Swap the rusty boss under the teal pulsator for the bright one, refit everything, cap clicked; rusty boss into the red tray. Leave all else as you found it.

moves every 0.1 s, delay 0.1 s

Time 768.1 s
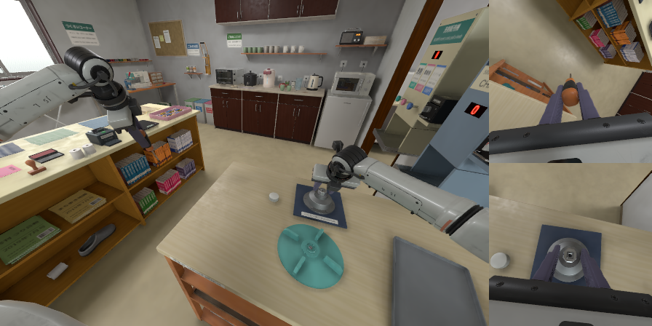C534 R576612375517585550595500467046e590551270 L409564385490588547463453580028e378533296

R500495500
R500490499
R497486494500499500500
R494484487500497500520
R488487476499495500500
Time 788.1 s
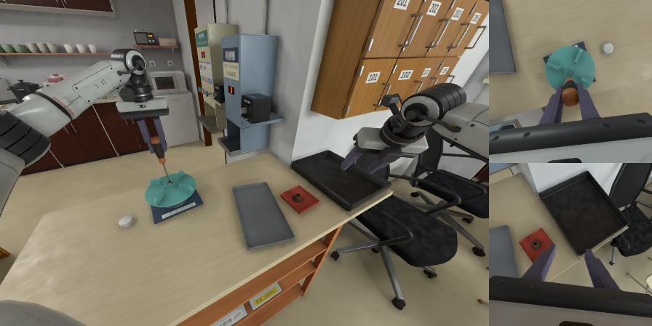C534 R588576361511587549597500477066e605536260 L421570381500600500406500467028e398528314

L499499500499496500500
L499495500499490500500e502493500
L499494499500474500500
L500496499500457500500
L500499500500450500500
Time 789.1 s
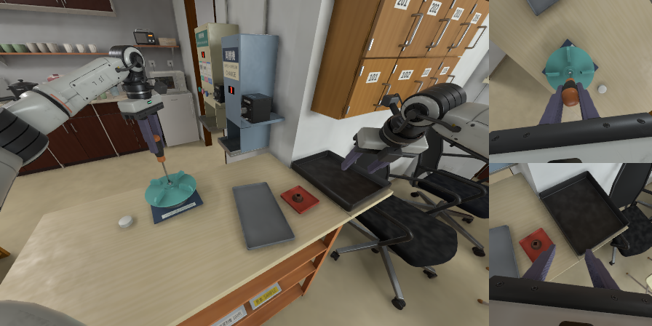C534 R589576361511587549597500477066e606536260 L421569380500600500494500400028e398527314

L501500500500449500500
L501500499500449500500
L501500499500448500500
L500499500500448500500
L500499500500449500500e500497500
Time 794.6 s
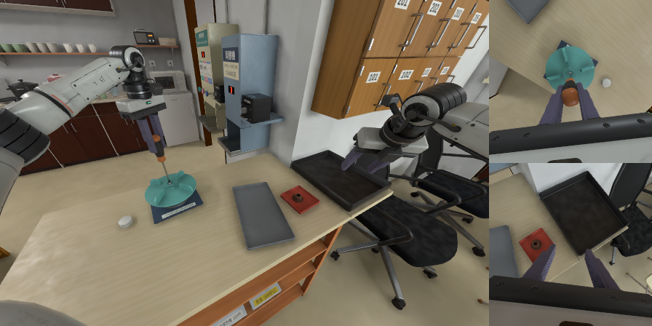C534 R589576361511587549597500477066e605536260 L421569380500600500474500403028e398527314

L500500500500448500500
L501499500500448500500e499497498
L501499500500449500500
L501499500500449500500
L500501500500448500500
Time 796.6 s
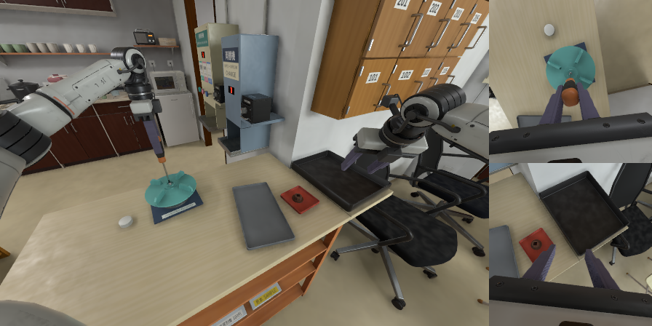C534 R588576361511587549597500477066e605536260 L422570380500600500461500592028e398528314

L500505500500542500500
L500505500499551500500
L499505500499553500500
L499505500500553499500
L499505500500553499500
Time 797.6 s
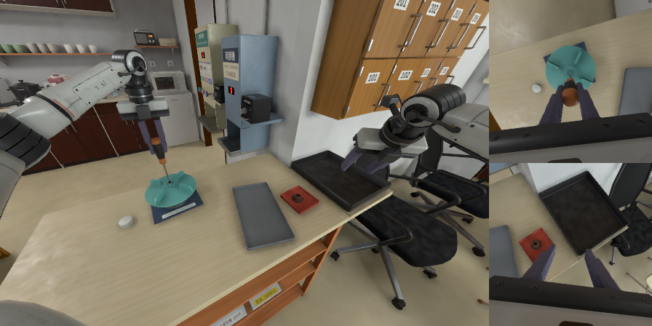C534 R588576361511587549597500477066e605536260 L422571380499600500597501526028e397529314

L499505500500553499500
L499505500500553500500
L500505500499554500500
L500505501499554500500
L499505501499553500500
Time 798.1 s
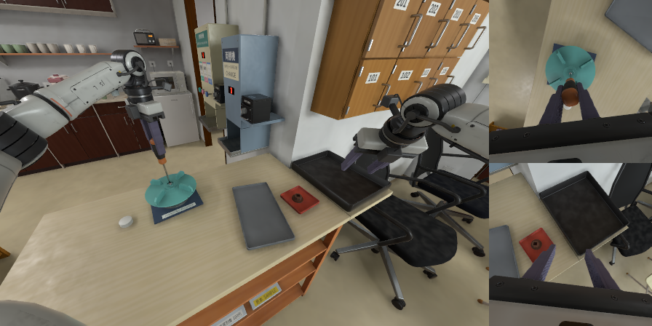C534 R588576361511587549597500477066e605536260 L421571380500600500574501433028e397528314

L499505500499553499500
L499505500499554499500
L500505500499554500500
L500505500499553500500
L500505500499553500500
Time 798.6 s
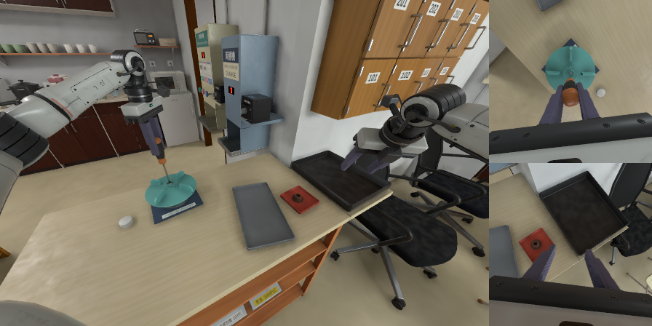C534 R588576361511587549597500477066e605536260 L421571380500600500484500401028e397529314

L500505501499553500500
L500505501499553500500
L500505500499550500500
L499505500499532499500
hold
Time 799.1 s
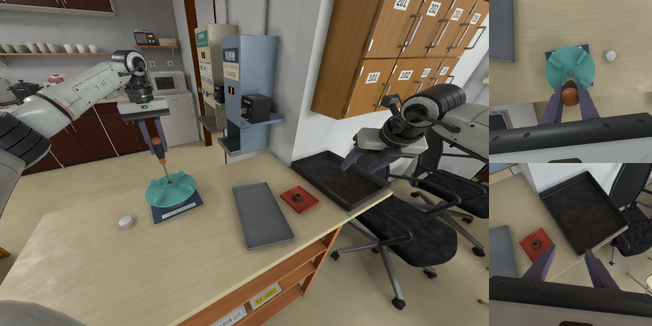C534 R588576361511587549597500477066e605536260 L421571381499600500409500458028e397529314

hold
hold
L500499500499498500500e500496498
L500495500499491500500
L500494499500474500500
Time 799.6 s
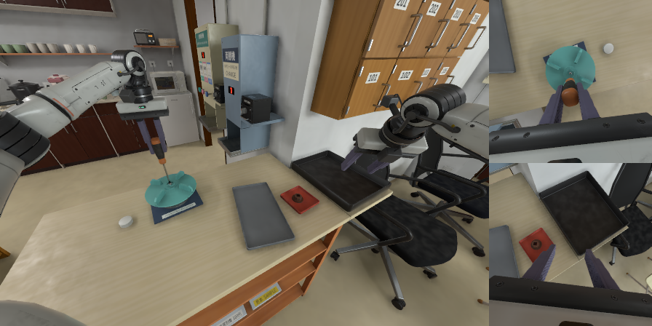C534 R588576361511587549597500477066e606536260 L421571381500600500406500465028e397528314

L500496499500457500500
L499499499500450500500
L500500500500449500500
L500500500500449500500
L500500499500449500500
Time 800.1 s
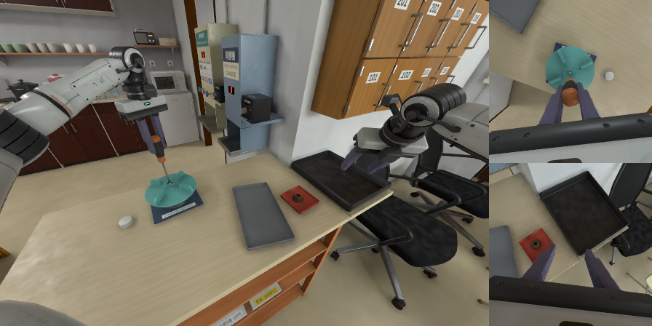C534 R589576361511587549597500477066e606536260 L421569380500600500456500410028e398528314

L500500499500448500500
L501500500500448500500
L501500500500449500500
L501500500500449500500e500497500
L500500500500448500500
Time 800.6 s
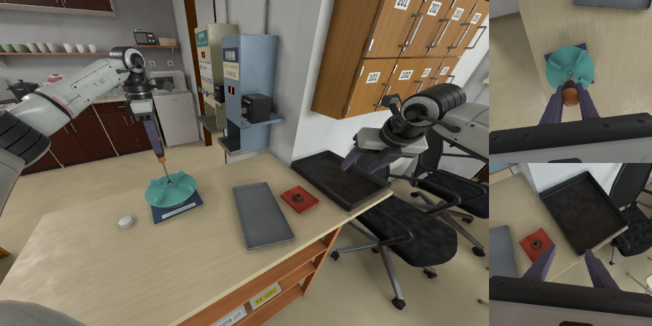C534 R588576361511587549597500477066e605536260 L421569380500600500550500414028e398528314

L500499500500448500500
L500499500500449500500
L501500500500449500500
L501500500500448500500
L500500500500448500500
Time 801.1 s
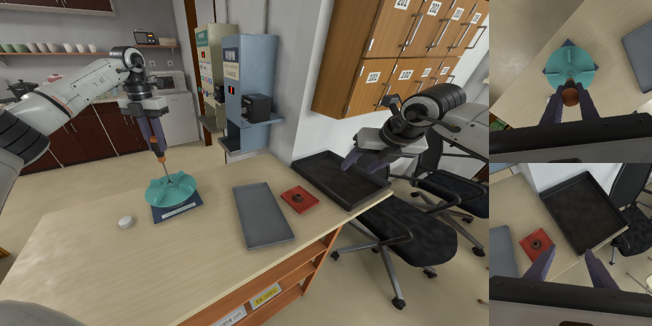C534 R588576361511587549597500477066e606536260 L422569380500600500600500494028e398528314

L500500500500449500500
L500500500500449500500
L500500500500448500500
L500500501499448500500
L500499501499449500500e502497500
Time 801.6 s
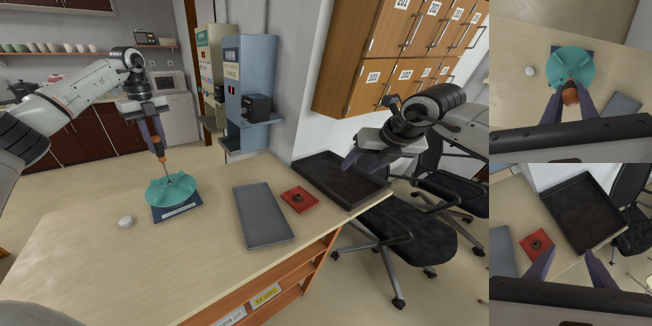C534 R588576361511587549597500477066e605536260 L422569380500600500560500580028e398529314

L500499500500449501500
L500499500500448501500
L500501500500452500500
L500506500500471500500
L500509500500494500500
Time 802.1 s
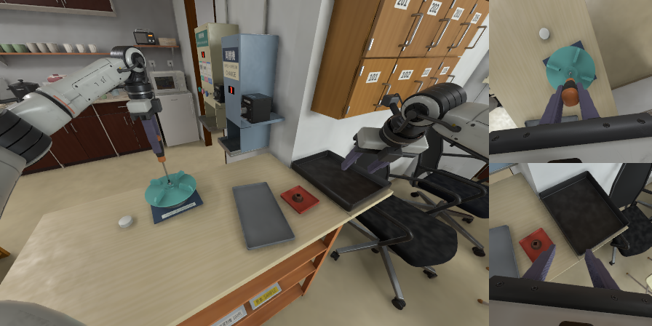C534 R589576361511587549597500477066e605536260 L422569380500600500468500595028e398528314

L500507500500520499500
L500505500500541500500
L500505500499551500500
L500505500499553500500
L499505500500553500500
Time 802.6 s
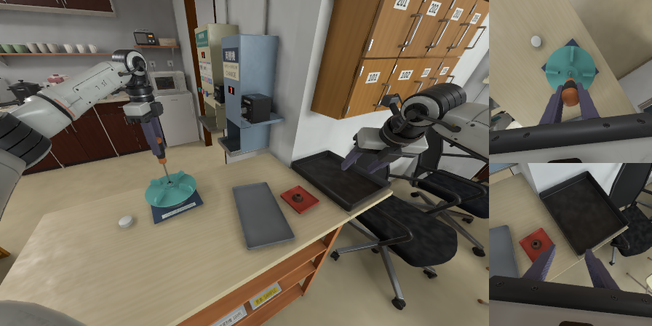C534 R588576361511587549597500477066e605536260 L422571381500600500511500599028e398529314

L499505500500554499500
L499505500499554499500
L500505500499553500500
L500505500500553500500e497497498
L499505500500553499500e496498497
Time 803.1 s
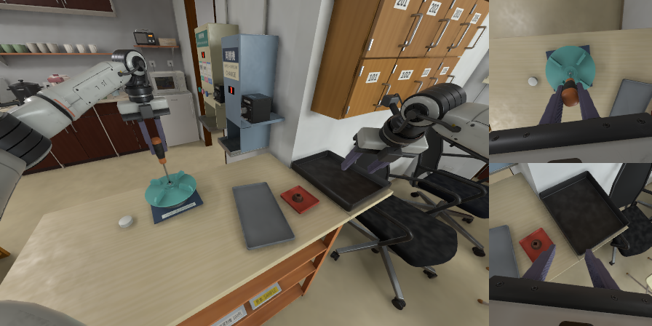C534 R588576361511587549597500477066e605536260 L422571380500600500589500545028e398529314

L499505500499553499500
L500505500499553500500
L500505500499554500500
L499505500499554499500
L499505500499553499500
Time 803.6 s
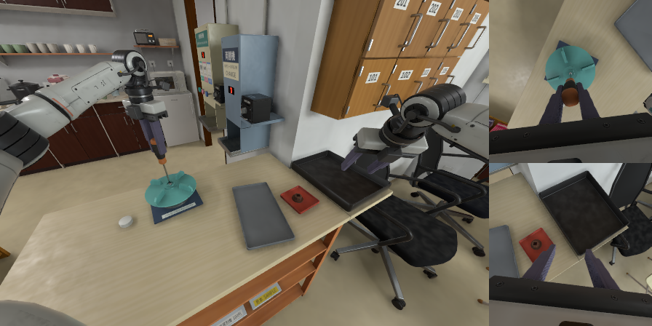C534 R588576361511587549597500477066e605536260 L422571380499600500586501449028e397528314

L499505500499553499500
L500505500499553500500
L500505500499553500500
L499505500499554500500
L499505500499554499500
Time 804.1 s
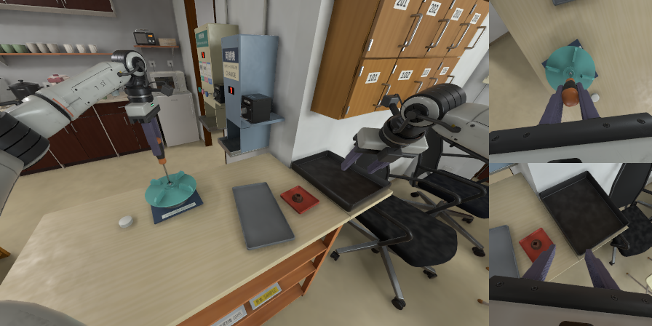C534 R588576361511587549597500477066e605536260 L421571380499600500504500400028e397529314

L499505500499553499500
L500505501499553500500
L500505501499553500500
L500505500499550500500e500498500
L500505500500531500500
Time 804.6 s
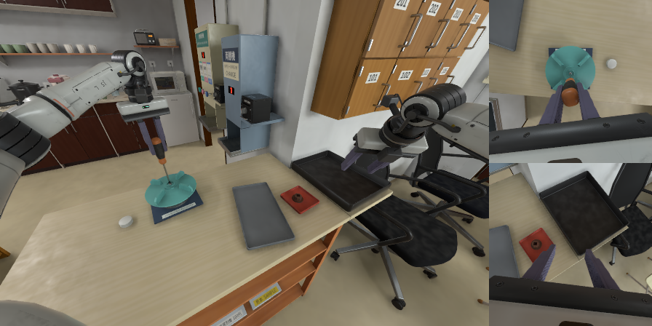C534 R588576361511587549597500477066e605536260 L421571381500600500418500442028e397529314

L499505500500511500500
hold
L499505500499501500500
hold
L500504500499500500500
L500499500499497500500
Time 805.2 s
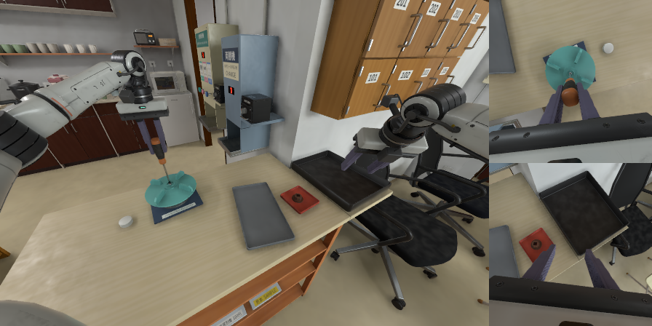C534 R588576361511587549597500477066e605536260 L421571381500600501406500467028e397528314

L500495500499491500500
L499494500499474500500
L500496499500458500500
L500499499500450500500
L500500500500449500500
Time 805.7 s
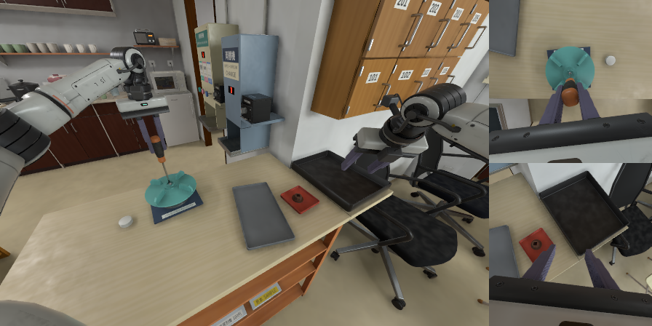C534 R588576361511587549597500477066e605536260 L421570380500600500425500434028e398527314

L500500500500449500500
L500500499500448500500
L500500499500448500500
L500500500500449500500
L501500500500449500500e500497500
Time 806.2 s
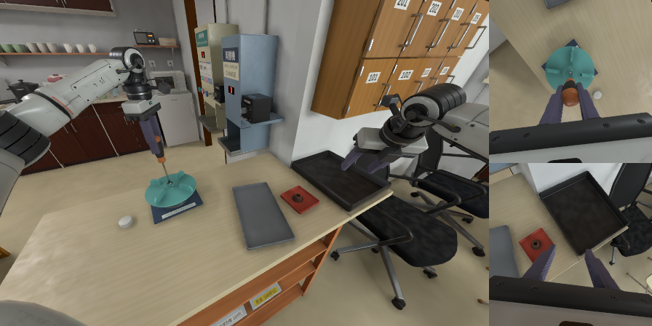C534 R588576361511587549597500477066e606536260 L421570380500600500514500401028e398528314

L501500500500448500500
L501499500500448500500
L500499499500449500500
L500500500500449500500
L500500500500448500500
